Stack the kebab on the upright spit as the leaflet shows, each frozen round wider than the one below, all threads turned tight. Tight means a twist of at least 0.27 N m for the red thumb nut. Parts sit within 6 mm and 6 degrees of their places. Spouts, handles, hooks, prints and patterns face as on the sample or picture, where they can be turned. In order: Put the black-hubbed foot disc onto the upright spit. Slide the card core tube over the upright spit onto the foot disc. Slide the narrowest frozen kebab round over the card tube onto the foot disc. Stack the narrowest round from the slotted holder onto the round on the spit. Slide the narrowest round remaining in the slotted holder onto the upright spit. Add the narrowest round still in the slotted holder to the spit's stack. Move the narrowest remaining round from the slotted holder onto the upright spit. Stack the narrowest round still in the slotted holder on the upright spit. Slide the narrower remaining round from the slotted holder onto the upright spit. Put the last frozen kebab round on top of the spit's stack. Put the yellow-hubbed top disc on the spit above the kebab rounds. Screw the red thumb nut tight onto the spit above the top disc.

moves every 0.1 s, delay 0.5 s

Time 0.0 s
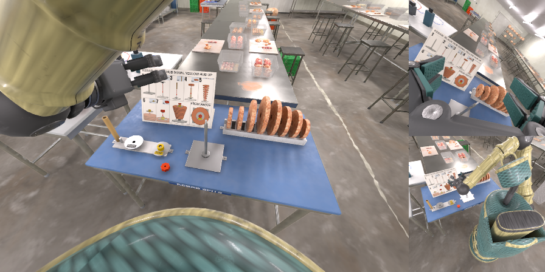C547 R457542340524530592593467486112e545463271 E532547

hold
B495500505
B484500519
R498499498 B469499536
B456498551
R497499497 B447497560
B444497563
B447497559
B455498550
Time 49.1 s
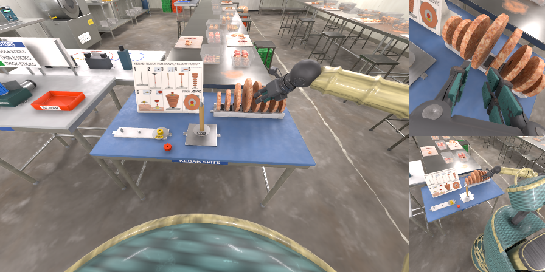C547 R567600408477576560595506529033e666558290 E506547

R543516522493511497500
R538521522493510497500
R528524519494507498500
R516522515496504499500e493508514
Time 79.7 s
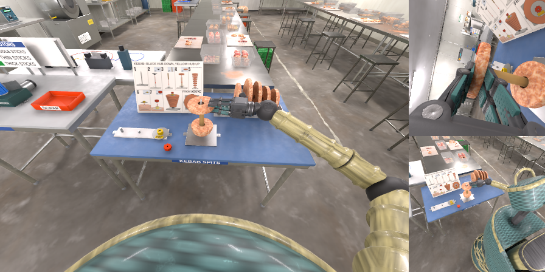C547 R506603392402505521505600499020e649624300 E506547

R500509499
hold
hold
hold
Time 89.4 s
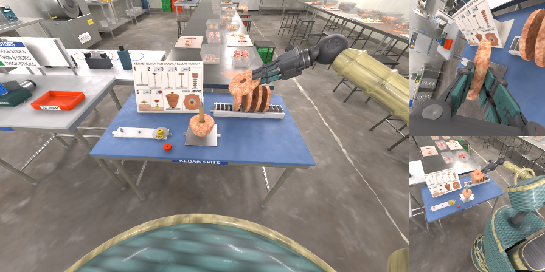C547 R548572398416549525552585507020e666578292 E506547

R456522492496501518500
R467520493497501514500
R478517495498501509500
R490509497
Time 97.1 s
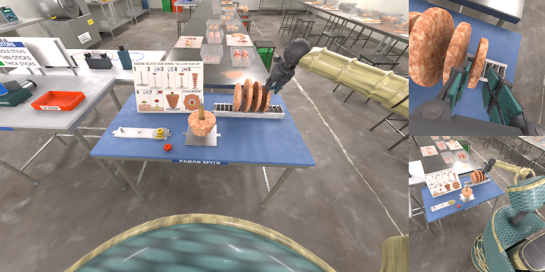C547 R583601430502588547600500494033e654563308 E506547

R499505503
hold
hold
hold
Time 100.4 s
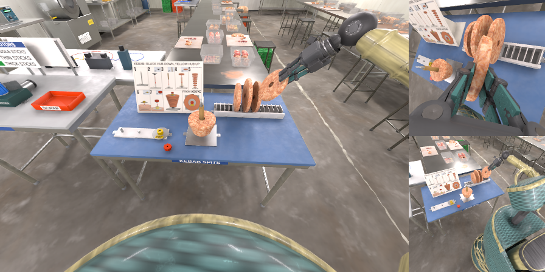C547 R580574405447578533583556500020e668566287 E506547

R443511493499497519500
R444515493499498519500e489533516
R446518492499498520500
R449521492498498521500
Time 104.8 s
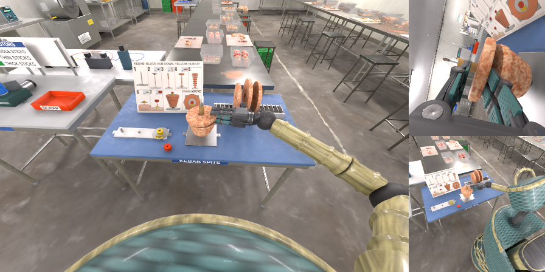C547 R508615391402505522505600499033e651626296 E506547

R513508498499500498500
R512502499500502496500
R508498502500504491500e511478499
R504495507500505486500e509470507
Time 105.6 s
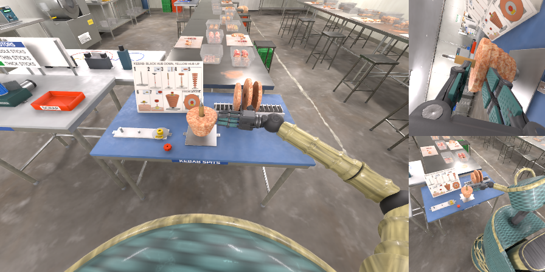C547 R518618390403507523507600499033e656625289 E506547

R506487522500504481500
R509487523500504480500
R511486523501503480500
R512485523501503480500e489468520
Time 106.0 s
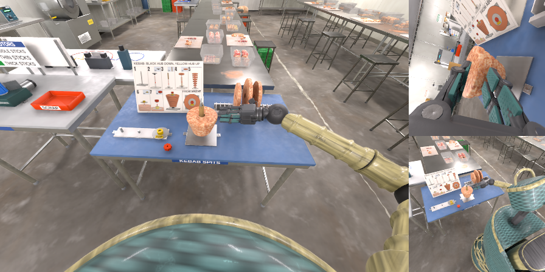C547 R519615394409528531528596498033e659610294 E506547

R514486524501503480500e487471520
R515486523501502480500
R517487522501501480500
R517488521501501480500
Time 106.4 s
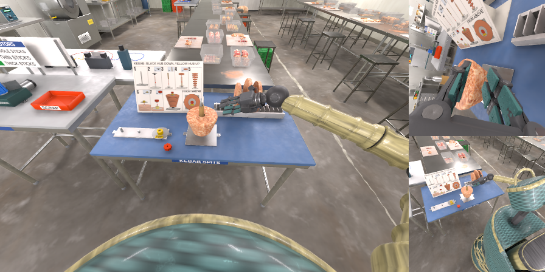C547 R522610403422550536553585497033e657591303 E506547

R517489520501501481500
R516491518502501481500
R515492517502501480500
R514493516502501480500e482478515
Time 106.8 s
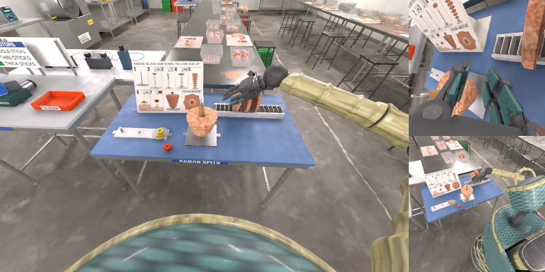C547 R528604414441570540575566496033e652578312 E506547

R512495514501500480500e482482515
R510498512501501481500e482482514
R506499510502501482500
R503501507502500485500
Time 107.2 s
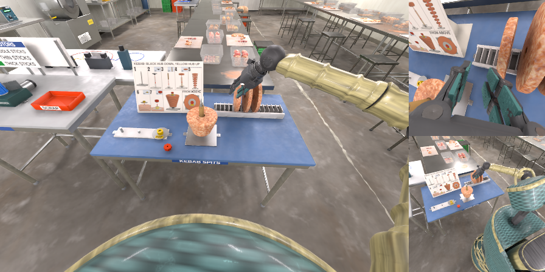C547 R536600423463583543590543495033e646566318 E506547

R501501504501500490500
R500503501500500495500
hold
R499500499
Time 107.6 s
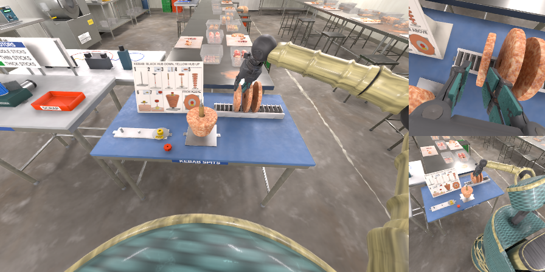C547 R542597429488589545599516495033e639558324 E506547

hold
hold
hold
hold
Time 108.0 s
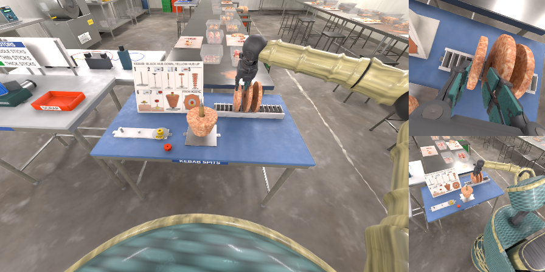C547 R543598431503588547600500494033e634553327 E506547

R500501500
hold
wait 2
R499507503
R499515506
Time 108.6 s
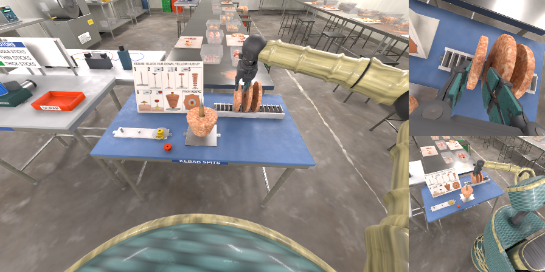C547 R543598431503588547600500494033e634553327 E506547

R499521509
R500522510
R500517509
R500511506
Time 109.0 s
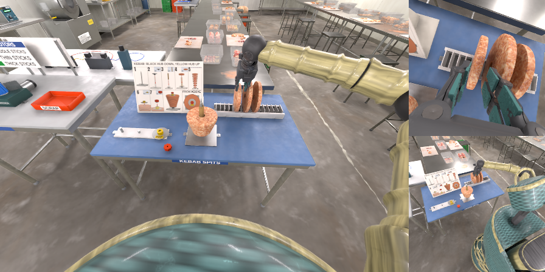C547 R543598431503588547600500494033e634553327 E506547

R500506503
hold
hold
hold
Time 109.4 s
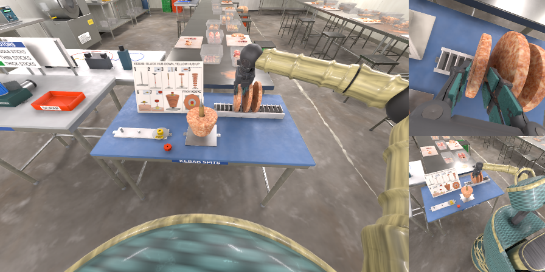C547 R543607435503589546600500494033e632556329 E506547

R499499499500500501467
hold
R500500500
hold
hold
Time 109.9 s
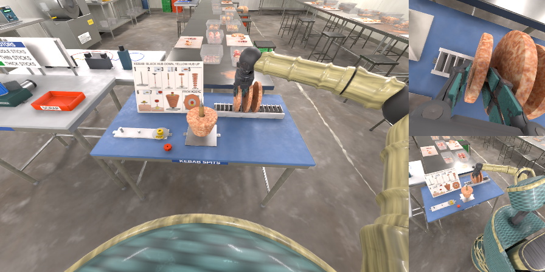C547 R543609437503588547600500495033e632558330 E506547

hold
hold
hold
hold
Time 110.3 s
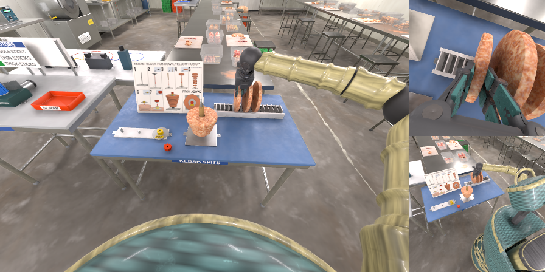C547 R543609436502588547600501495020e632558330 E506547

hold
R500494500
R499485500e499497500
R498479499500499504500
R497480495500497511500
R497483493500496517500
R494484491500495521500
R498485490499495519500
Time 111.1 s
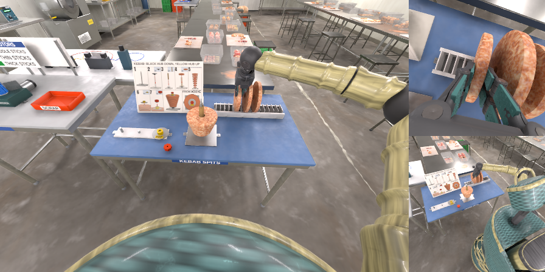C547 R543608436502589546600501495020e632558329 E506547

R497484488499495518500
R496482486499496517500
R495480485499496517500
R495479484499496518500
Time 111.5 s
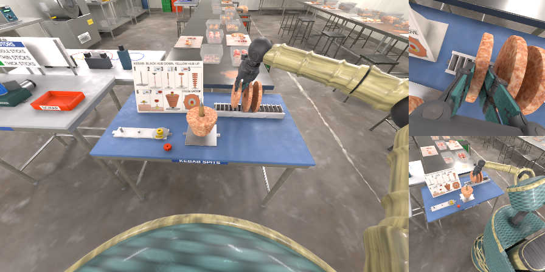C547 R542601435485588544598518499020e636559327 E506547

R494478483499496518500
R493477482498496518500e512518488
R491476481498496518500
R489477480498496518500
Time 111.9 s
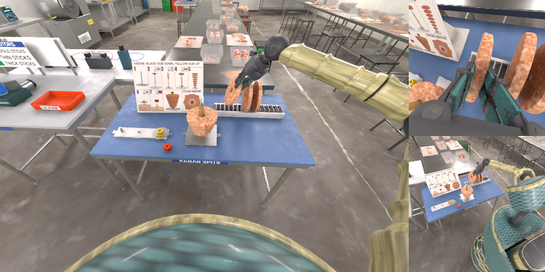C547 R541594429459582540590543505020e644565320 E506547

R487479479498497518500
R485480479498497519500
R482484478498497519500
R480489477497497519500
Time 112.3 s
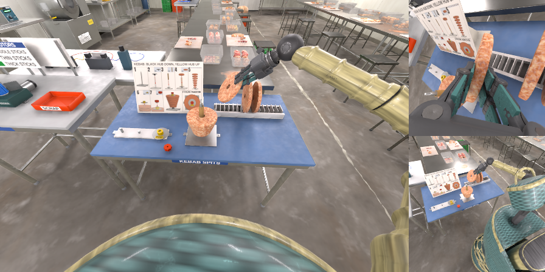C547 R538587422437570534576565508020e650573314 E506547

R477494475497497518500
R474501473497498518500
R470509472496498519500
R469518472496498519500e497546493
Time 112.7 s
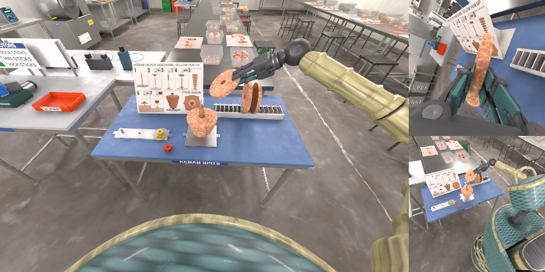C547 R532579413419552528556582509020e654580309 E506547

R470525474496499518500e495550492
R475525478496500515500e494546492
R484518485497500512500e494536492
R492511492499500508500e495523495
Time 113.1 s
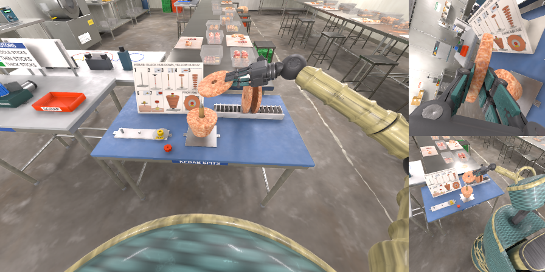C547 R522578403408530524532594506020e656590306 E506547

R497504497e498511497
Re498506500
hold
R499499500500500501500
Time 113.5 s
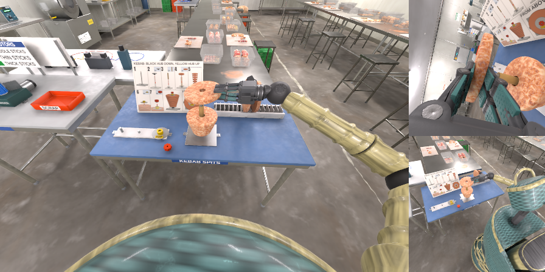C547 R511586392403509521509600500020e654607302 E506547

hold
R499503499
R499510498
R500518498500500502500
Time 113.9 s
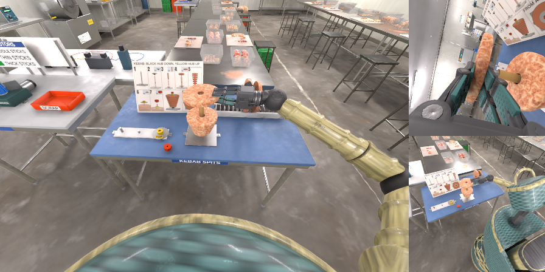C547 R510588391402505521505600499020e653613301 E506547

R500522499
R500522500
R499519500
R499519499
R499521499
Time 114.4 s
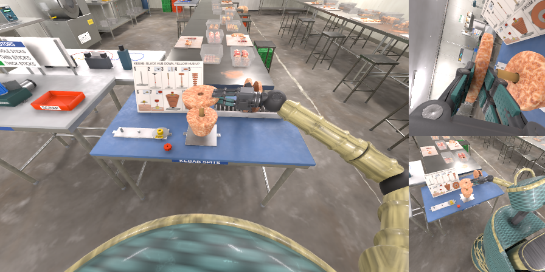C547 R509590391402505522505600499020e653614301 E506547

R500520500
R500516500
R499509500
R499503499
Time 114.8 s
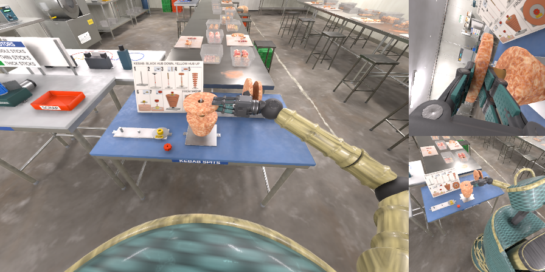C547 R510600391402504521504600499020e652620298 E506547

hold
hold
hold
hold
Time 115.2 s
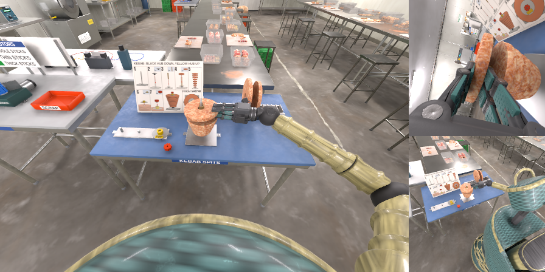C547 R510609391402504521504600499020e651625296 E506547

R499499500500500500513
hold
hold
hold
R500501500500500501500
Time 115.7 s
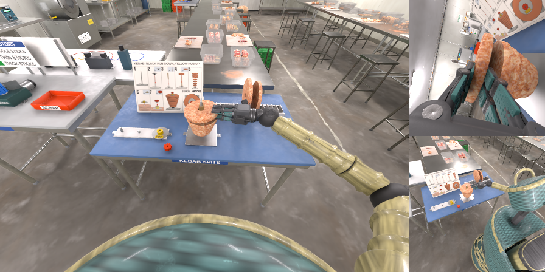C547 R510610391402505521504600499020e651626296 E506547

hold
R500501499
R505501498
R511501497
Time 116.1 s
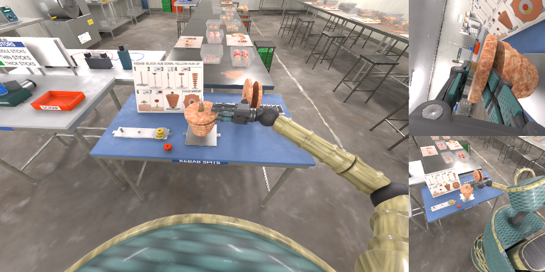C547 R510609391402505522505600499033e651625296 E506547

R515502497
R519504497500500500500
R519506496
R512508497500500499500
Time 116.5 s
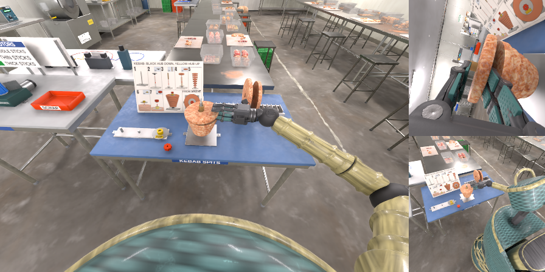C547 R510609391402504522504600499033e651626296 E506547

R514506498500501497500
R515501499500501494500
R514497502501501488500
R512495507501502484500
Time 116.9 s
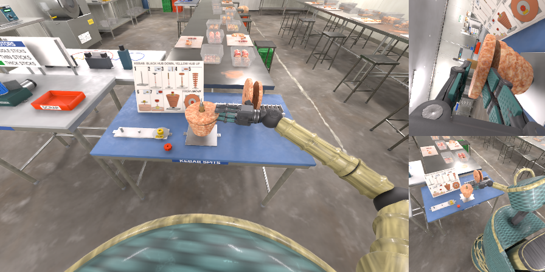C547 R514610390402504521504600499033e653627292 E506547

R514492511501503481500
R517490514502503480500
R520487518502503480500
R523487520501503480500e502462511
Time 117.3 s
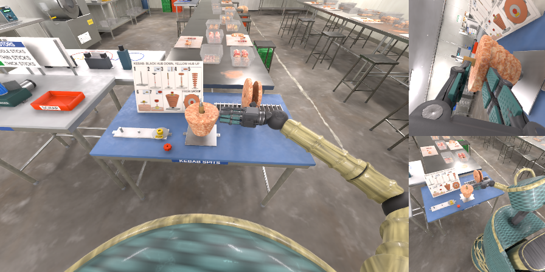C547 R520612389403508522508600500033e656625288 E506547

R525485520501503481500
R526485521502503481500
R527485522502503480500
R528485522502503480500
